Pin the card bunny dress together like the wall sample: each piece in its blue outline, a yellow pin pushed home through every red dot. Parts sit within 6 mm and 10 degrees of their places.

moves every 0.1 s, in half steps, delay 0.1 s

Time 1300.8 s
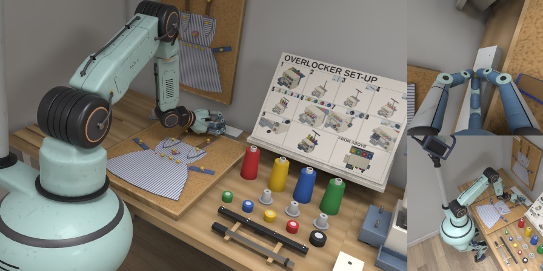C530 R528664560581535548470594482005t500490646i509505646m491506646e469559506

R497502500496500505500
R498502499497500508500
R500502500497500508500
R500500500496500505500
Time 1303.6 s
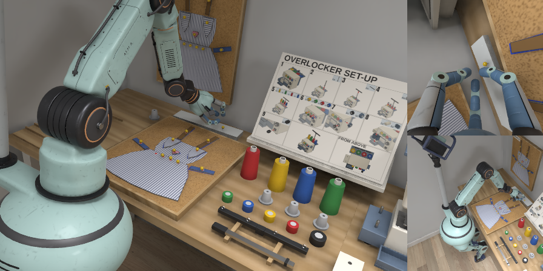C530 R524652558566564539425561525017t500483646i514509647m486509646e466536492

R504502501513522525500
R504502501513522525500
R504502501512524524500
R503502502511524521500
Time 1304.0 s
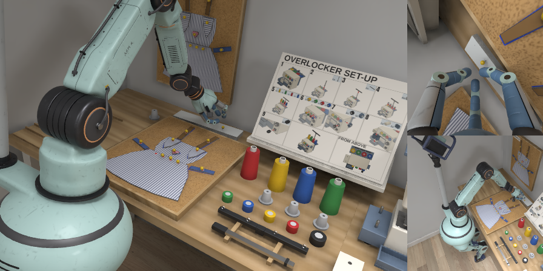C530 R525653558559573535421543544017t500483646i514509647m486509646e467536491

R503502502510524523500
R503502502510526523500
R504502501510526523500
R504504501510526523500
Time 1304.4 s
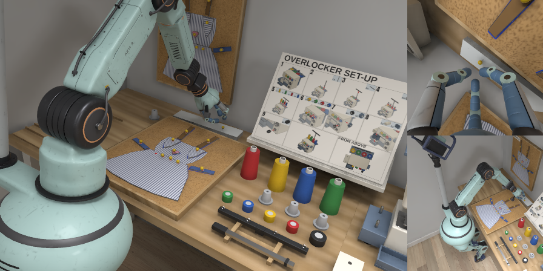C530 R526653559552580531425525562017t500483646i514509647m486509646e468536490

R503504502509528522500
R503504502509528522500
R503502502509528522500
R504502501507528520500
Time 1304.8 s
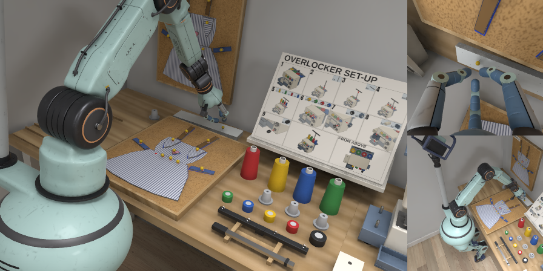C530 R526654559544586527437509577017t500483646i514509647m486509646e470537491

R504504501507530520500
R503502502505530519500
R503502502504530521500
R503504502504530521500
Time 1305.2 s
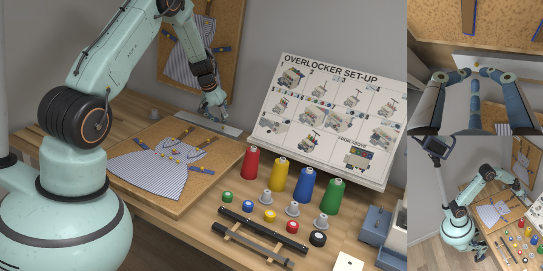C530 R527655559537591521455497589017t500483646i514509647m486509646e472539491

R503504502504530518500
R503502502504530518500
R505502504503530520500
R505502504501532518500
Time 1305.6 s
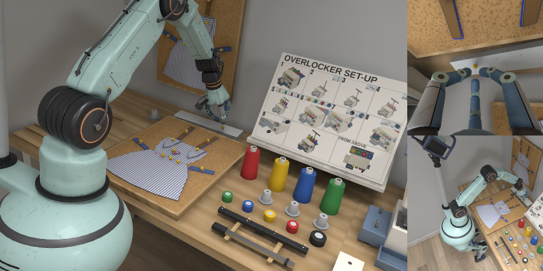C530 R528655560527595517478489597017t500483646i514509647m486509646e475542492

R503502502501532516500
R503502502501532516500
R506504502498532516500
R506504502498532516500
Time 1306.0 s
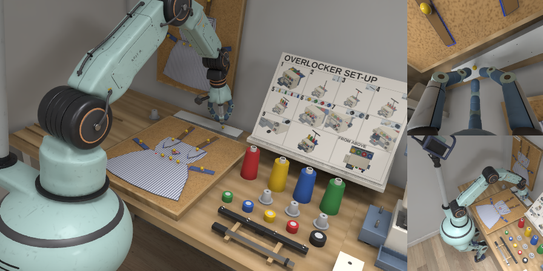C530 R528656560518598511503488599017t500483646i514509647m486509646e478546494

R505504504498532516500
R505502504496532515500
R504502501496532515500
R504502501496534512500
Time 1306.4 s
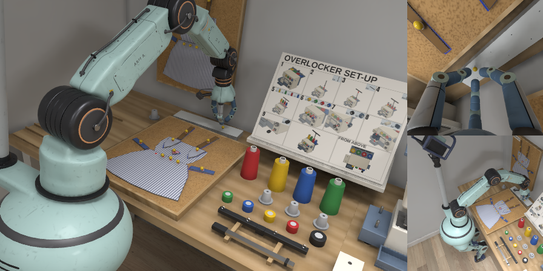C530 R529657561509599505528492596017t500483646i514509647m486509646e481551496

R505504504496532512500
R505502504494526511500
R503502502495520509500
hold
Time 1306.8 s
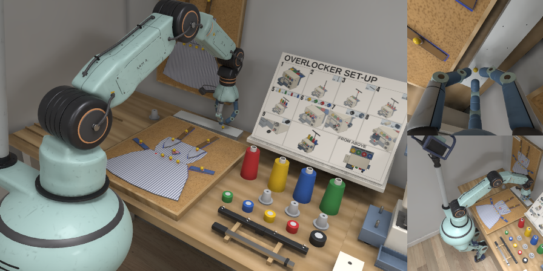C530 R530657561501600501549499587017t500483646i514509647m486509646e484557497

hold
R498500499500500500500
hold
hold
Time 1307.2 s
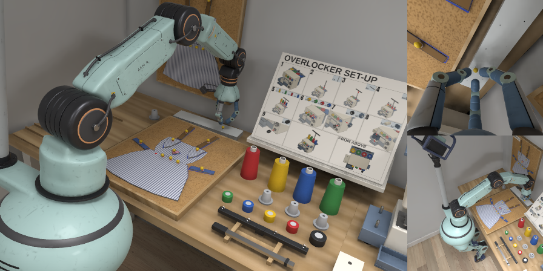C530 R530657561500600500552500586017t500483646i514509647m486509646e484557497

hold
R502512501
R502524501
R503528502
R502524501501502498500
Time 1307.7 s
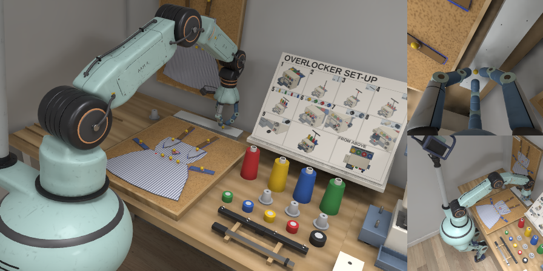C530 R530661561500600500551500586017t500483646i514509647m486509646e485560498

R500514500
R499504502
hold
hold
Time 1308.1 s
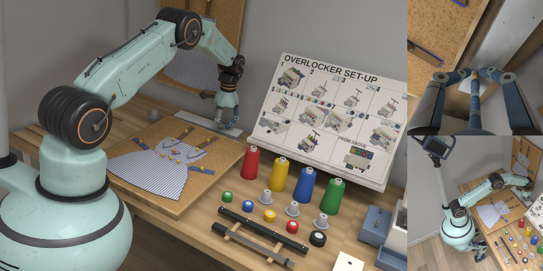C530 R530663561500600501552499585017t500483646i514509647m486509646e485560499

hold
Rt500504501i496497500m504498501
hold
Rt500504500i496497500m504497500
Rt500506500i495497500m505496500
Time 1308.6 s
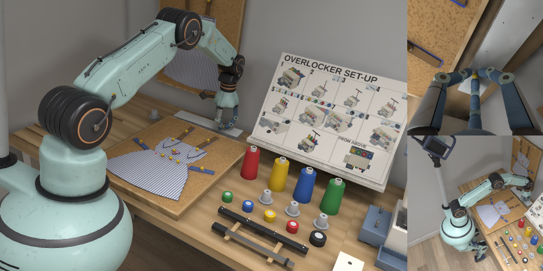C530 R530663561500600501552499585011t500487647i512507647m488507647e485560499

Rt500506500i495497500m505497500
Rt500501499i498499499m502499499
Rt500503497i494496496m506496496
Rt500506495i491494493m510494493
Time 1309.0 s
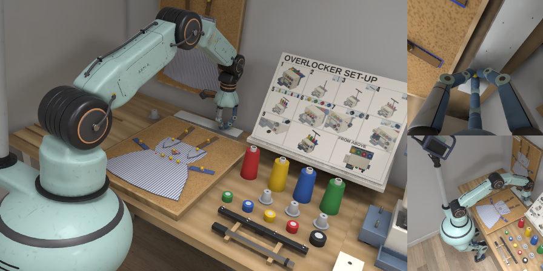C530 R530663561500600501552499585007t500489647i510506648m490506648e485560499

Ri491495494m509495494
Rt500506497i492496495
hold
Ri492496496
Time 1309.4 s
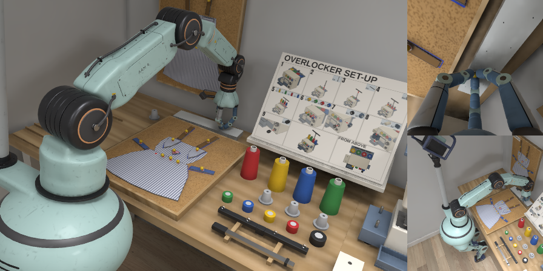C530 R530663561500600501552499585005t500489646i509505646m491505646e485560499

hold
hold
Rt500503499i496498498m504498498
Rt500499500i499500500m500499500
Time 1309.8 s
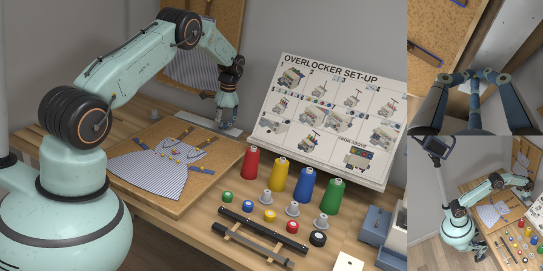C530 R530663561500600501552499585005t500489646i509505646m491505646e485560499

Rt500498500i502501500m498501500
Rt500496500i503502500m497502500
hold
Rt500499500i502501500m498502500
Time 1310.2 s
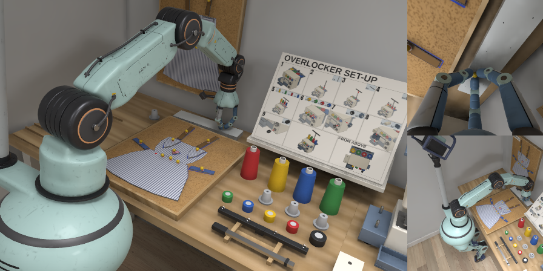C530 R530663561500600501552499585011t500486646i511506646m489506647e485560499

Rt500499500i502501500m498501500
hold
Rm499501500
hold
R501498498
hold
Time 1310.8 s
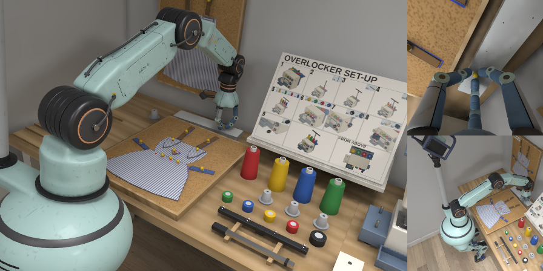C530 R530663561500600501552499585015t500485646i514508647m486508647e485560498

R500500500t500504500i496498500m504497500
hold
Rt500504500i496498500m504497500
Rt500504500i495497500m505497500
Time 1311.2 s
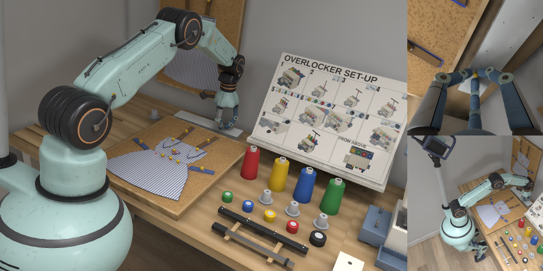C530 R530663561500600501552499585009t500488646i511506647m489506647e485560498

Rt500504500m505498500
Rt500501499i497498498m503499498
Rt500504497i493496495m507496495
Rt500506496i491495494m509495494
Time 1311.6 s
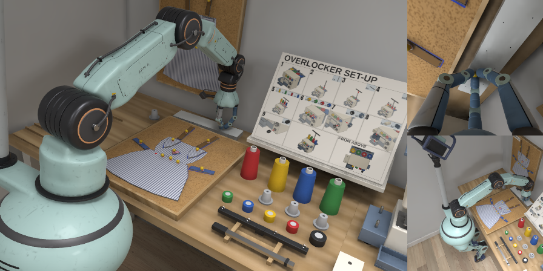C530 R530663561500600501552499585006t500489647i510505647m490505647e485560498

hold
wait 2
Ri492496496
hold
hold
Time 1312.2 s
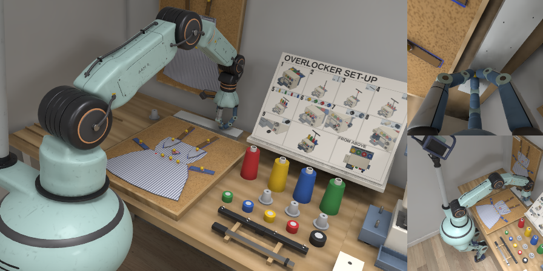C530 R530663561500600501552499585005t500489646i509505646m491504646e485560498

R500496500
R500492500
R500488500
R500482500
R500476500
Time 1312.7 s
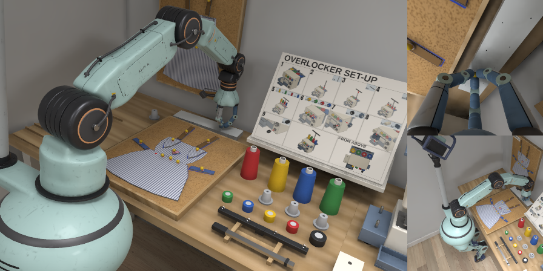C530 R530661561500600501552499585005t500489646i509505646m491504646e484559498

R500476500
R500482500
R500490500
R500496500
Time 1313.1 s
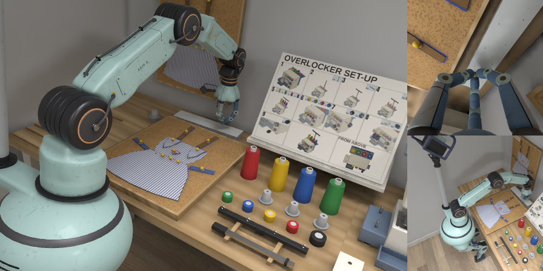C530 R530657561500600501552499585005t500489646i509505646m491504646e484557497

hold
hold
R484488485
R466478469
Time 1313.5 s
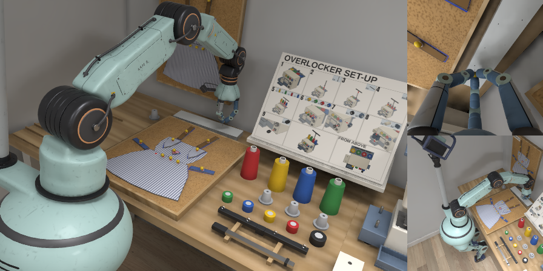C530 R529656560500600501552499585005t500489646i509505646m491504646e483554496

R445482450
R430494436
R422500427503500500500
R423500426
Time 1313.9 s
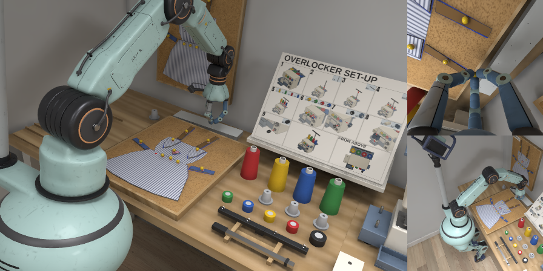C530 R515653547501600502552498585005t500489646i509505646m491504646e475538489

R423500426
R424502429502500501500
R421502429
R422500427500500500500
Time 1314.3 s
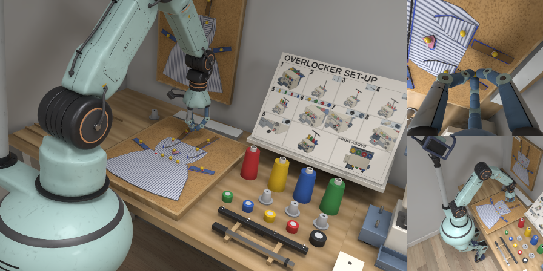C530 R498654532501600504552496585005t500489646i509505646m491504646e467526480

R422500427500500500500
R424502429502500501500
R424502429502500501500
R428502432503500500500
